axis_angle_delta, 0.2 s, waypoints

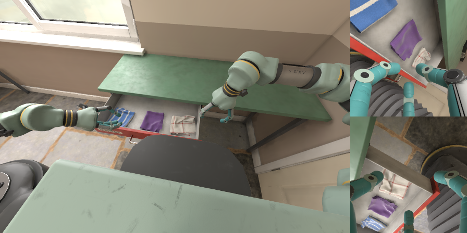R 429 -102 809, 5 14 -99, -100 1 -5, 89, tips 0 -52 146, 46 26 146, -45 27 146. L 328 326 788, 48 -56 -68, 82 0 58, 30, tips 0 22 147, 20 -12 147, -21 -12 146. Base. Head 10 56. Camera 94 14 1244, 55 10 -83, 17 -98 0

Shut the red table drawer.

right position: 0.0 -0.1 0.0; gripper: 8.9; thumb: 0.0 0.0 0.0; index: 0.0 0.0 0.0; middle: 0.0 0.0 0.0
left position: -4.6 3.2 -2.0; rotation: 0.41 0.88 0.25 6.2; gripper: 1.2; thumb: 0.0 -0.9 -0.1; index: -0.9 0.5 -0.1; middle: 0.8 0.4 -0.1
